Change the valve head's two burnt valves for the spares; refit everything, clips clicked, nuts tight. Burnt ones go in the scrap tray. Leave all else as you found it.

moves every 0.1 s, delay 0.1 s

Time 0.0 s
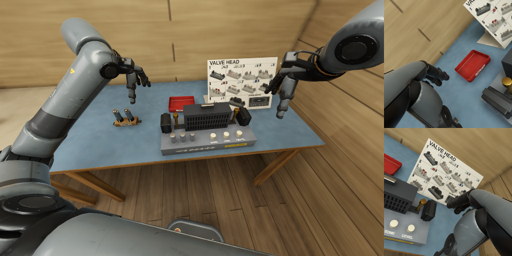C549 R563561329500600500518500598096t517487622i529606624m506607625r482607621e623549255 L448572359499600499481499402096t517513622i529394623m506393625r482393621e391578286

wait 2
Lr501511502
Lr504542495
Lr505562468
Lr503550450
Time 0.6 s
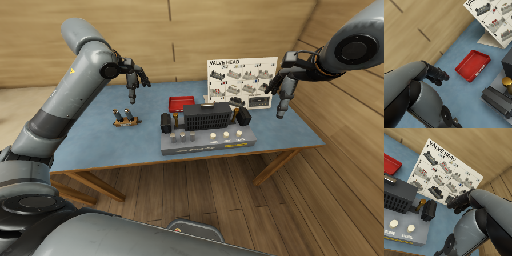C549 R563561329500600500518500598096t517487622i529606624m506607625r482607621e623549255 L448572359499600499481499402096t517513622i529394623m506393625r486439612e391578286

Lr501522458
hold
Lr500501493
Lr500499495
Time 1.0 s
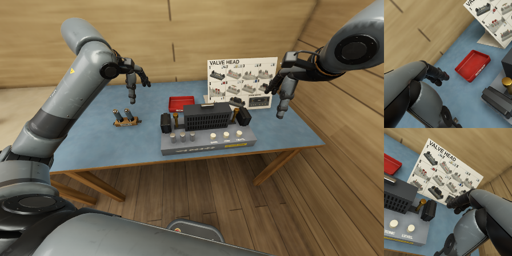C549 R563561329500600500518500598096t517487622i529606624m506607625r482607621e623549255 L448572359499600499481499402096t517513622i529394623m506393625r487461571e391578286

hold
Rr501490501
Rr504458495
Rr505437468
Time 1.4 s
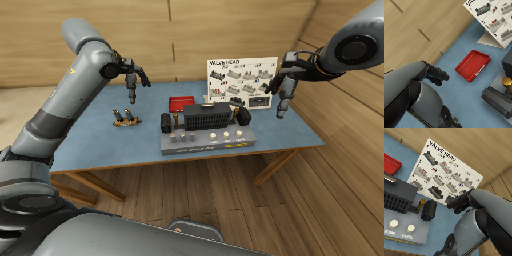C549 R563561329500600500518500598096t517487622i529606624m506607625r483599622e623549255 L448572359499600499481499402096t517513622i529394623m506393625r487460567e391578286

Rr503451449
Rr501479456
Rr500497478
Rr500500492
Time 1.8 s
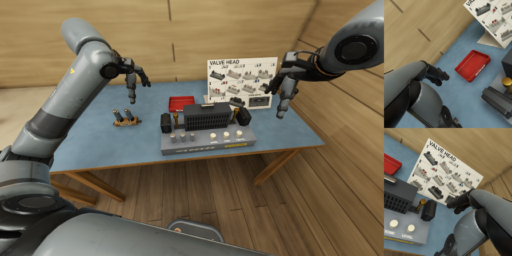C549 R563561329500600500518500598096t517487622i529606624m506607625r487540571e623549255 L448572359499600499481499402096t517513622i529394623m506393625r487460567e391578286

hold
B500500505
B500500517
B500500527
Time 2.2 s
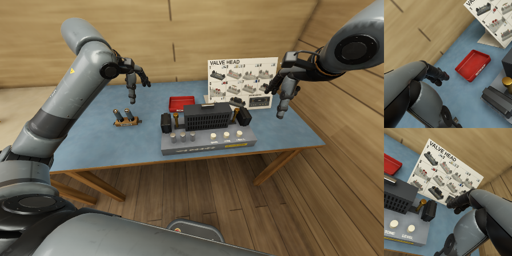C549 R563561329500600500518500598096t517487622i529606624m506607625r487540566e623549255 L448572359499600499481499402096t517513622i529394623m506393625r487460567e391578287

L498500500 B500500525
hold
L501500500
hold
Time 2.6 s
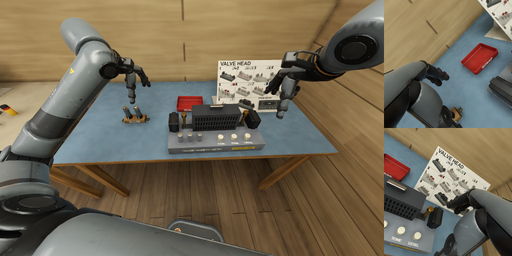C549 R563561329500600500518500598096t517487622i529606624m506607625r487540566e624549255 L448573359500600499481499402096t517513622i529394623m506393625r487460567e392578286

hold
hold
hold
hold
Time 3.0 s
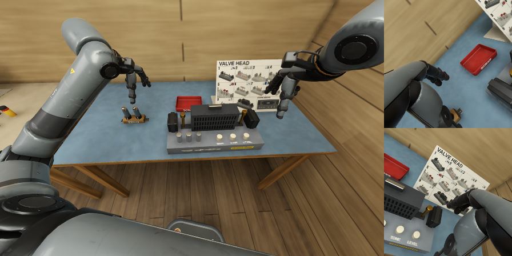C549 R563561329500600500518500598096t517487622i529606624m506607625r487540566e624549255 L448573360499600499481499402096t517513622i529394623m506393625r487460567e391578286

hold
hold
R499500500500500501500
R496500500500501503500
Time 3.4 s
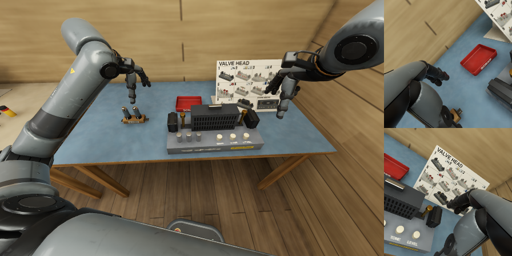C549 R563561329500600500518500598096t517487622i529606624m506607625r487540566e623549255 L448572360499600499481499402096t517513622i529394623m506393625r487460567e391578286

R493501500499501506500e501499500
R489501499498502510500e500498499
R485501499498504514500e501499499
R481501498497505518500e501499498
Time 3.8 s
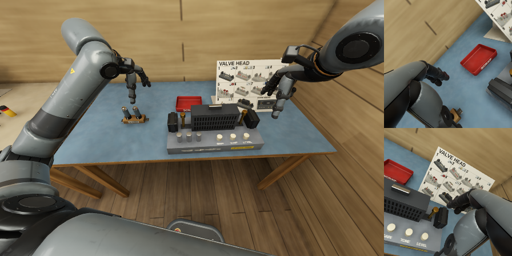C549 R559561329488599498521505598096t517487622i529606623m506607625r487540566e623549255 L448572360499600499481499402096t517513622i529394623m506393625r487460567e391578286

R477499498495507522500e501498497 Le500500500
R474496498493509526500e501498497 Le500500500
R472492499491511529500e501498496 Le500500500
R472488499489513533500e501498495
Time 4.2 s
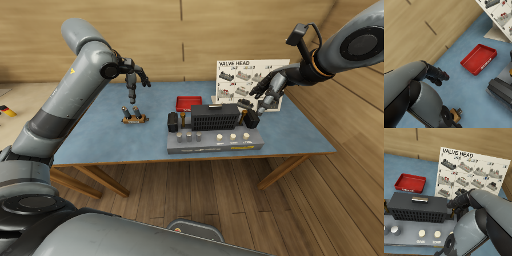C549 R547560328455589493528521594096t517487622i529606623m506607625r487540566e624549254 L448573360499600499481499402096t517513622i529394623m506393625r487460567e391578286

R472482501486516536500e502499495
R474477504482519539500e502498495
R479471508479522542500e502498494
R486466513475525545500e502499493 Le500499500
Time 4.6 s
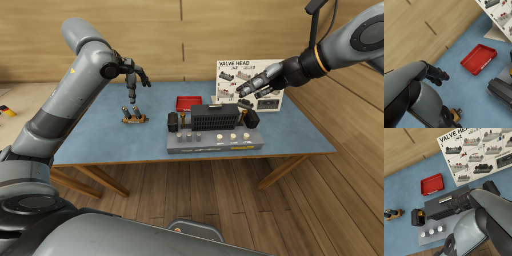C549 R534550329414551493529558576096t517487622i529606623m506607625r487540566e624547253 L448572360499600499481499402096t517513622i529394623m506393625r487460567e391578286

R494463519471526547500e502499493
R504462527467528549500e503498492
R516463534463529550500e502497493
R528465541460530553500e502498493
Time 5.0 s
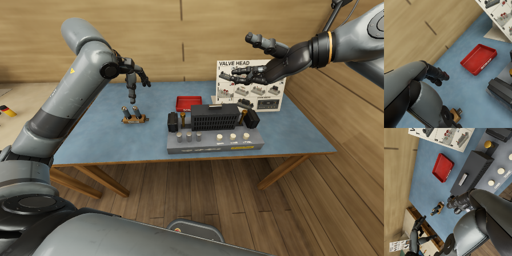C549 R532532339404488524496594533096t517487622i529606623m506607625r487540566e625546250 L448572360499600499481499402096t517513622i529394623m506393625r487460567e391578286

R538470545458530556500e502498493
R544478545458528557500e502497493
R544486542460526557500e501500496
R539495538462525555500e501501498
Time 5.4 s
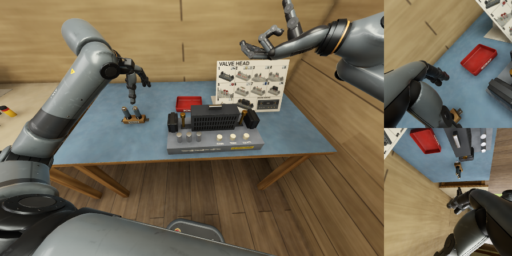C549 R553519362459460582422561491096t517487622i529606623m506607625r487540566e626545248 L448573360499600499481499402096t517513622i529394623m506393625r487460567e391578286

R531507534464523553500e500501501
R525521528465523549500e499501503
R522538523463523545500e499502504
R518552516461523542500
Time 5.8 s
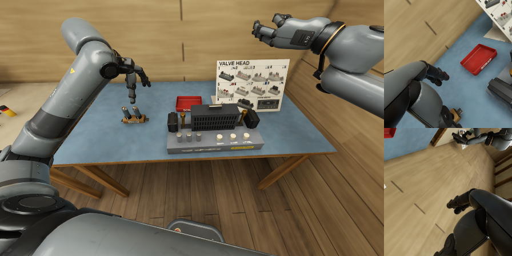C549 R565526375505494600400499505096t517487622i529606623m506607625r487540566e626545248 L448573360499600499481499402096t517513622i529394623m506393625r487460567e391578286

R514561508460523538500
R510560501462523534500
R506553496465523530500e497504510
R503541495469523526500
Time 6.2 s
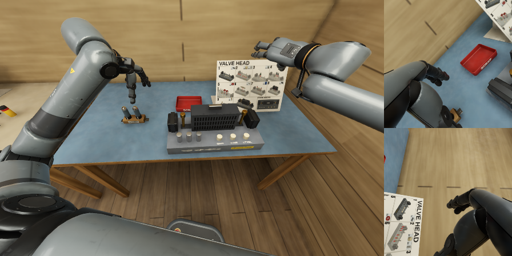C549 R572555377523563575425462554096t517487622i529606623m506607625r487540566e625545252 L448572360499600499481499402096t517513622i529394623m506393625r487460567e391578286

R501528496472522523500
R500516497476521520500
R497509496479520517500e492504520
R495505495482518515500
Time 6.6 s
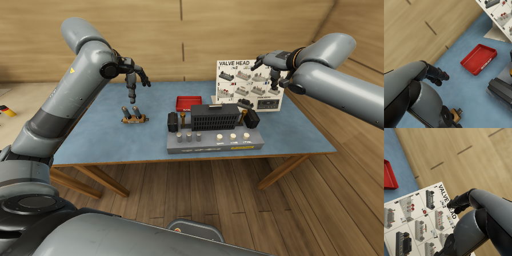C549 R572565374517591539459470586096t517487622i529606623m506607625r487540566e622546259 L448572360499600499481499402096t517513622i529394623m506393625r487460567e391578286

R493504493483516513500
R493502492485514511500
R492502492487512509500e492501514
R492501492488510507500e493504513
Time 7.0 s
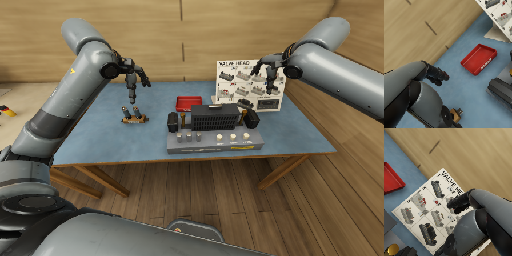C549 R569567370506599515483487598096t517487622i529606623m506607625r487540566e618547266 L448573360499600499481499402096t517513622i529394623m506393625r487460567e391578286

R493501493489508505500
R495501494492506504500
R495501495494504503500
hold
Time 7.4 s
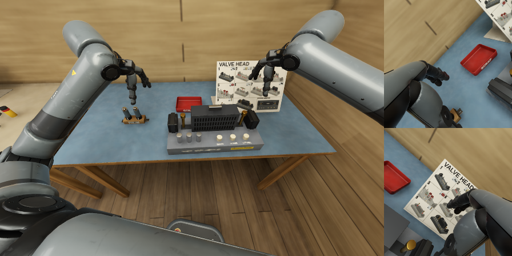C549 R566569367501600502492498600096t517487622i529606623m506607625r487540566e617548269 L448574360499600499481499402096t517513622i529394623m506393625r487460567e391578285

R499499499499501500500
hold
hold
R500521499t500501500i500499500m500499500 L520502501500497500500t500499500i500501500m500501500
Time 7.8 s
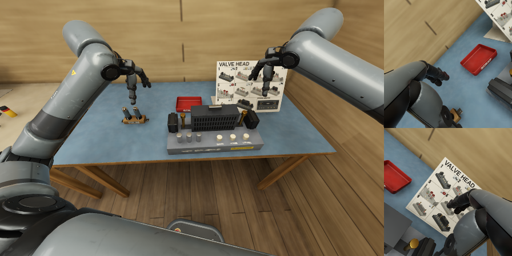C549 R566569367500600500494500600096t517487622i529606623m506607625r487540566e616548270 L448573360499600499481499402096t517513622i529394623m506393625r487460567e391578286

R501541499t500506502i499494501m500493500 L541505502500493500500t500494502i499506501m500507500
R502549500t500512502i499489501m500488500 L551505503500492500500t500488502i499511501m500512500
R502541501t500514501i499486501m500488500 L552505503500492500500t500486501i499514500m500512500e523492532
R500524500t500511500i499488500m500488500 L550505502501492500500t500489500i499512500m500512500e523485531
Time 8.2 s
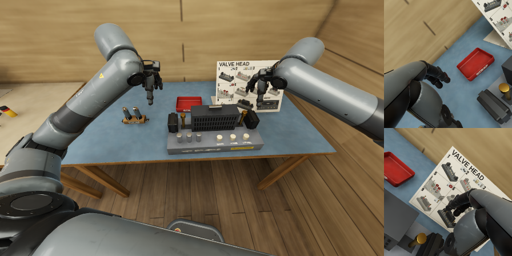C549 R566584366500600500494500600084t517496624i528596625m506598625r487540566e617553268 L464575360499600499491499400084t517504624i528404625m506403625r487460567e396576294

R499508499t500509499i499489500m500488500 L548506501501491499500t500491499i499512500m500512500e524480529
Rt500511500i499489500m500488500 L547507501501491499500t500489500i499513500m500512500e526478527
Rt500513500i499488500m500488500 L545511501500492499500t500487500i499512500m500512500e526485523
Rt500512500i499489500m500488500 L530522502t500488500i499510500m500512500e517499511
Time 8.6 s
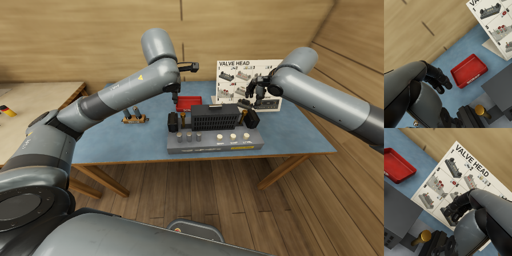C549 R566587366500600500494500600051t517512624i526579625m506580625r487540566e618555267 L488578361499600500505500400050t517488624i526422625m506420625r487460567e410566310

Rt500510500i500495500m500495500 L513531502t500490500i500505500m500505500e503510499
R498500500t500502500i500496500m500495500 L502524500t500498500i500503500m500505500
Rt500502500 Lt500498500
Rt500502499i500497499 L499501499501500500500t500497499i500503499m500503499
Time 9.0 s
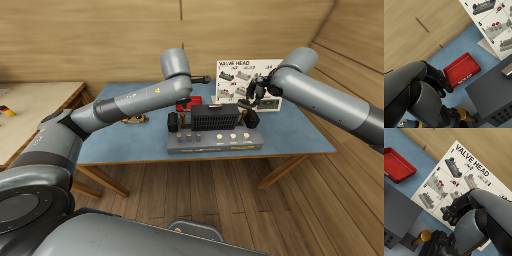C549 R566587366500600500494500600036t517520624i526572625m506572625r487540566e618555267 L491587362500600499506499400036t517480624i526428625m506428625r487460567e412569309

Rt501514497i499493498m500493498r500500498 Lt501486497i499507499m500507498r500500498
Rt500502500i500499500m500499500r500500501 L501500500t500498500i500501500m500501500r500499500
Rt499498501i500503501m500502501r500500501 Lt499503501i500497501m500498501r500500501
Rm500503501 Lr500500501
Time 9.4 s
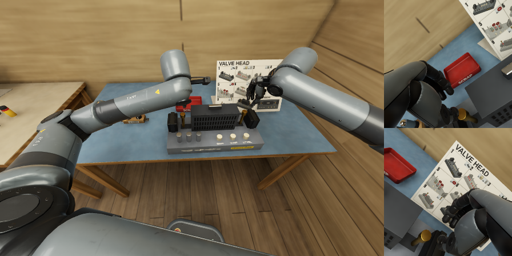C549 R566587366500600500494500600028t517525623i526570624m506570624r487540567e617555267 L491587362500600500506500400028t517475623i526430624m506430624r487459566e411569309

Ri500502500
Rt500499500 Lt500501500
hold
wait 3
R492505497 L495505499
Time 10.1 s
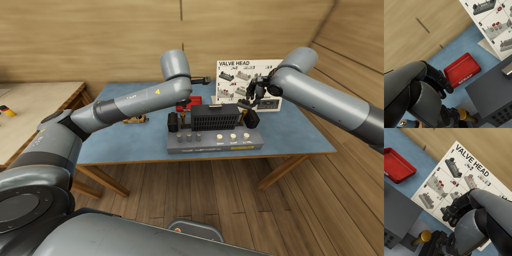C549 R566587366500600500494500600032t517522624i526572624m506571625r487540567e617555267 L491587362500600500506500400033t517478624i526428625m506429625r487460567e411569309

R486512495500501500500 L490513498500501500500
R488519496500508500500 L491521499500508500500
R495522499500516500500 L496527500500516500500
R499522500500519500500 L500527500500519500500
